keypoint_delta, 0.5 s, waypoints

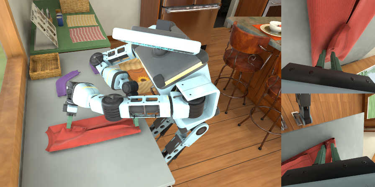R 24 911 792, 19 80 -57, 26 -60 -76, 18. L -340 905 758, -18 85 -50, 28 -44 -85, 18. Base. Camera 1741, 4 65 76, 100 -5 0

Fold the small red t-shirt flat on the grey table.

R505479480475530568492527522 L505493486507489478492511521
